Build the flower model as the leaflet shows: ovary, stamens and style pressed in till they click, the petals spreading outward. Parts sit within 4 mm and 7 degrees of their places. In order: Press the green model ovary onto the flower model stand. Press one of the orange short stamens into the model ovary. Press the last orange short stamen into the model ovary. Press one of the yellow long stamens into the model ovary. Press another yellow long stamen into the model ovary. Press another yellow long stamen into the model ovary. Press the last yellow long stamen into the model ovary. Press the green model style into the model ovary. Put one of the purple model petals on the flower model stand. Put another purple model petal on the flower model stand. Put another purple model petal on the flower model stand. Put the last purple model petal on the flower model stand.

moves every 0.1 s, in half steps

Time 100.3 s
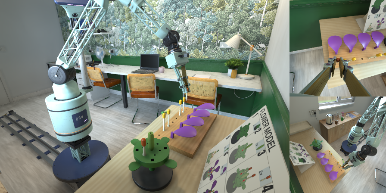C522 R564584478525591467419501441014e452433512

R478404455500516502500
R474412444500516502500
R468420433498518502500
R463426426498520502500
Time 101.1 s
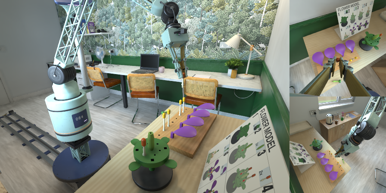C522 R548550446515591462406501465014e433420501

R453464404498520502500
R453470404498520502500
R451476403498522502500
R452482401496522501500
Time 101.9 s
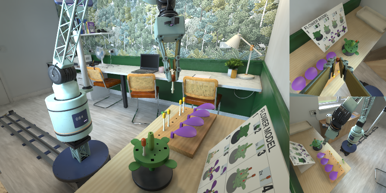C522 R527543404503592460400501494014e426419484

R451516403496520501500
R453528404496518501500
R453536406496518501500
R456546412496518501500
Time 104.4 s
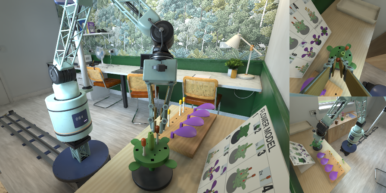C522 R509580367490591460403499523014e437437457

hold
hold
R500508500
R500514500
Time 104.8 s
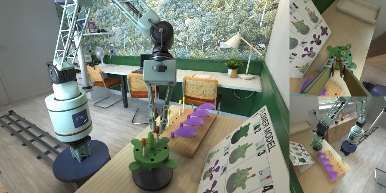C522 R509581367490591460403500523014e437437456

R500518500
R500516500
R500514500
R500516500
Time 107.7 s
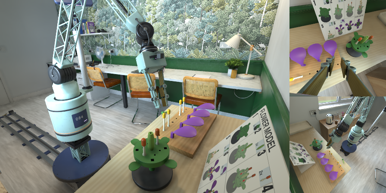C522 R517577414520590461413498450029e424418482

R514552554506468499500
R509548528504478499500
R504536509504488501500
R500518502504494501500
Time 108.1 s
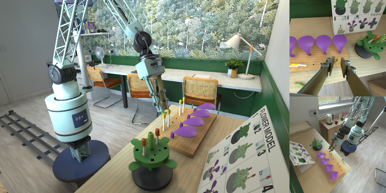C522 R519587421526590467423499436028e427420482

hold
hold
hold
hold
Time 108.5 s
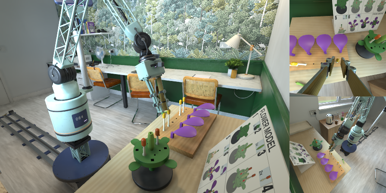C522 R519587422527591468424500435029e427420481

R503516496
R505530495
R505536493
R505530497
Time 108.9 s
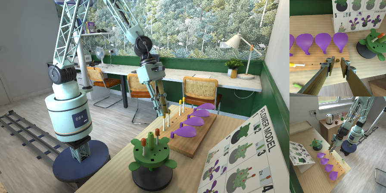C522 R520592421527591468424500435029e431423479

R505522497
R502516498
R500508498
hold
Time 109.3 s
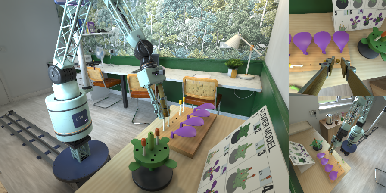C522 R521596420527591468424500435029e433425478

hold
R500498500502500500472
hold
hold
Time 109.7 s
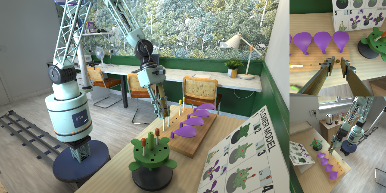C522 R521596420527591469424500435028e433425478

hold
hold
hold
R500498500
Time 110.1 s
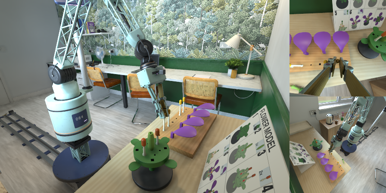C522 R521596420527591469424500435015e433425478

R500482500
R498460498
R495438483
R491424464
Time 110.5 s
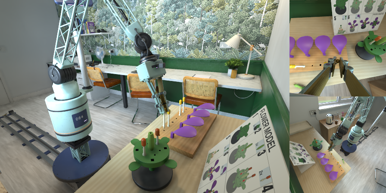C522 R520586418527591469424500435015e428422479

R486418446500498500500
R484416434
R482422425
R480426421
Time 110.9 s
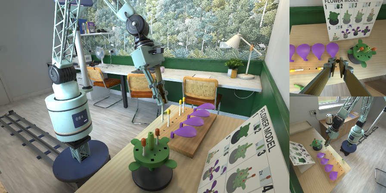C522 R516568403527591470425501434015e417416477

R481428417498498500500
R480432415
R478436410
R477442406498500500500
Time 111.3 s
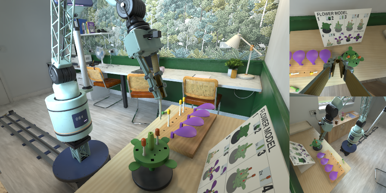C522 R512553384528591470426501433015e409414472

R476452404
R476462400496498501500
R477484398
R476508400496500499500
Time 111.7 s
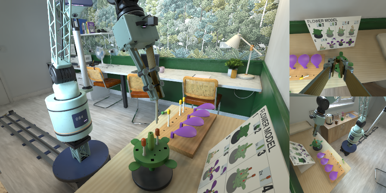C522 R507547363528592471427501432015e407417463

R479546417
R485574440
R492582468496500499500
R496572489
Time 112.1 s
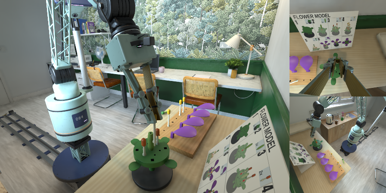C522 R504561351528591471427501432015e410423451

R498554500
R500540502
R500522502
hold
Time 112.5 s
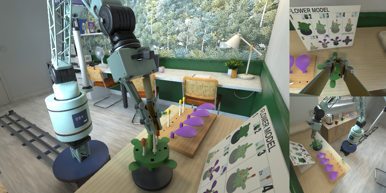C522 R504568351528591470427500432015e413426449

hold
hold
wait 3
R502502502
hold
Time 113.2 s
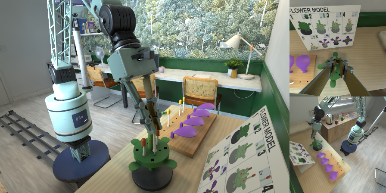C522 R504568352528591470427500432015e413426449

R502502502
R500504500
R500510500
R500512500
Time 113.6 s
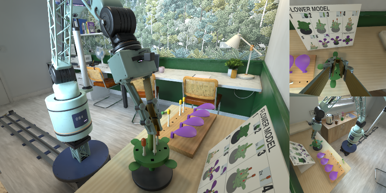C522 R504570352528591470427500432015e413426448

R500508500
hold
hold
hold
R500508500
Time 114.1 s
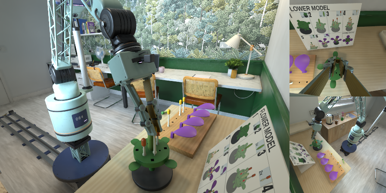C522 R504570352528591470427500432015e414426448

R500514500
R502518500
R500516500
R500514502
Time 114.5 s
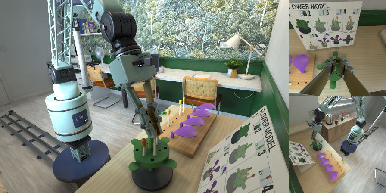C522 R504573352528591470427500432015e414427447

R500518502
R500520500
R500516500
R500510500
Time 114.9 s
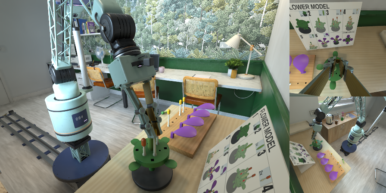C522 R504573352529591470427500432015e414427447

R502502500
hold
hold
hold
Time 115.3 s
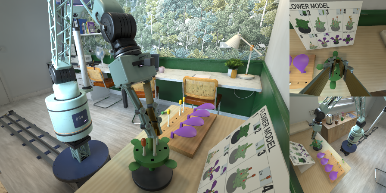C522 R504573352528591470427500432015e414427447

R500502502500500500513
hold
hold
hold
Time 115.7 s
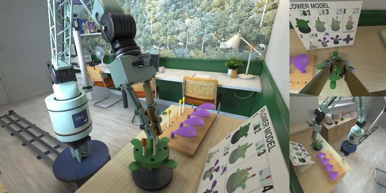C522 R504573352528591470427500432025e414427447

hold
hold
R500484502
R495456505
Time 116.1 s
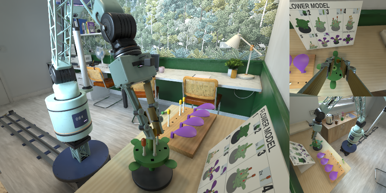C522 R504572352528591470427500432028e414427448

R495440528
R505446562
R516466589
R520484599
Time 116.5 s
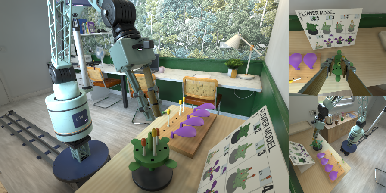C522 R505561364529591470427500432028e410420458

R525500604
R529508605502498500500
R527510603
R527516603
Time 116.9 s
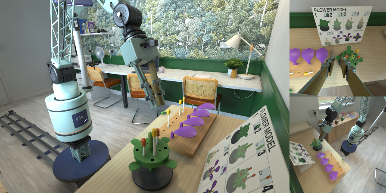C522 R510562386529591469427500432028e410415470

R529520603
R530524601
R528530599502498500500
R530536597
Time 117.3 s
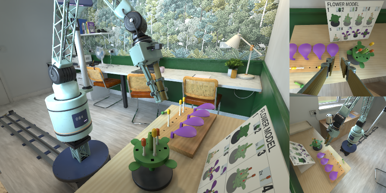C522 R516567408529590469427499431028e414414480

R531540595
R531550591
R528556577
R524562557
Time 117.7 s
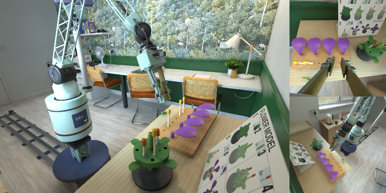C522 R523577428529590468427499431028e422417487

R518558536
R511550516
R505532505
R502514500
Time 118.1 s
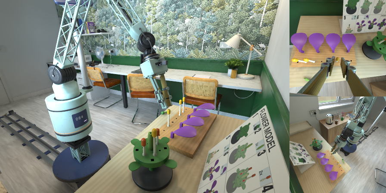C522 R526587432528591469427499431028e430421486

hold
hold
hold
hold
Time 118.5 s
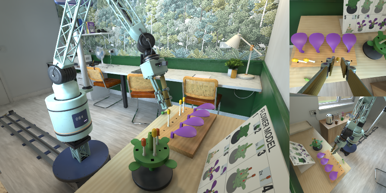C522 R526588432529591470428500431028e430421486

R503516496
R505532495
R507536493
R505528495500498500500
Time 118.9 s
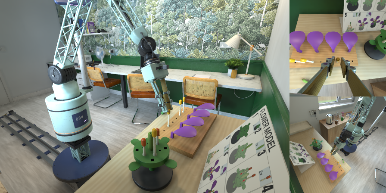C522 R527593431529591470428500431028e434424484

R503520496
R502516498
R500508500
hold
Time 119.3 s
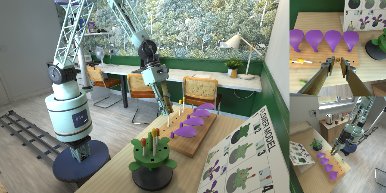C522 R527596431529591470428500430028e436426483

R500500500
hold
R500500498500500500472
hold
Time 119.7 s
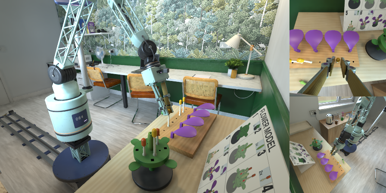C522 R527596431529591470428500430021e436426483

R500500500
hold
R500496500
R500480500
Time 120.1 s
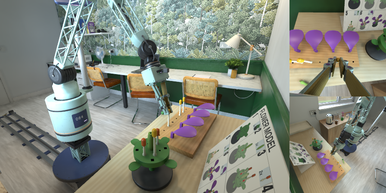C522 R527596431529591470428500430014e436426483

R500460498500502500500
R496436487500510500500
R493420470502520500500
R487414449502530502500
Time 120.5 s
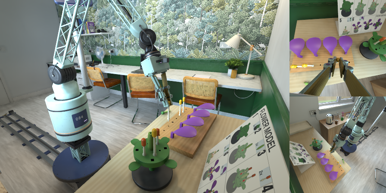C522 R526581426526591468422501438014e429420485

R485418430500536502500
R483426417498540502500
R480432411498542502500
R479438406496544501500
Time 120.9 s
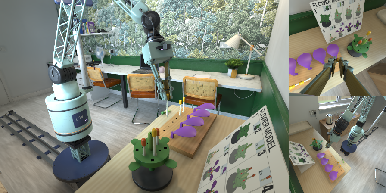C522 R522565409516592464407501464014e423418482

R478442402496546501500
R479448398495546503500
R477454396495546503500
R477460396493546503500
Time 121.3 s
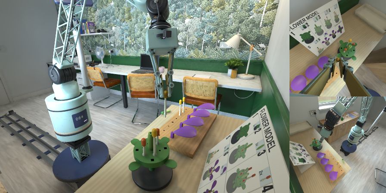C522 R518554388502592461400500497014e425421475

R474466393493546503500
R474480389496544501500
R474494389496540501500
R479526406493536503500
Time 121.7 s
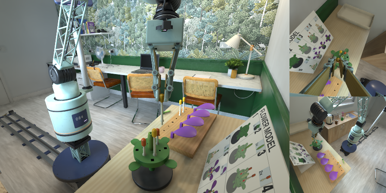C522 R512550365489592463404500528014e430429462

R484560432493532503500
R491576462493524503500
R497572485494514501500
R500556498
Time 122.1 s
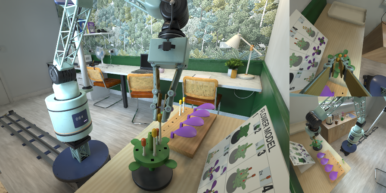C522 R511565358482591463409499542014e438439453

R500540500
R500520502
R500506500
hold
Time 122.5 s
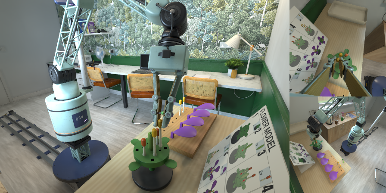C522 R511568358482591462409500542014e439441452

hold
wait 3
R498502502
R498504502
R498504502
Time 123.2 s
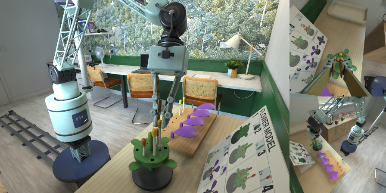C522 R511569358482591462409500542014e439440452

R498504500
R500508500
R500512500
R500510500
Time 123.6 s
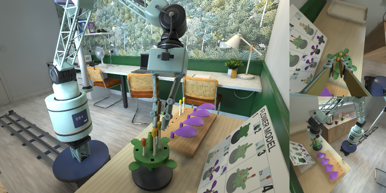C522 R510571358482591462409500542014e440441452

hold
hold
hold
R500508500
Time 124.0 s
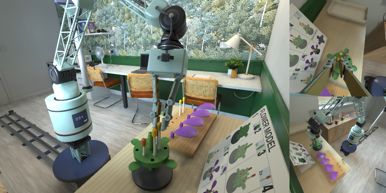C522 R510571358482591462409500542014e440441452

R500514500
R500518500
R500516500
R500514500
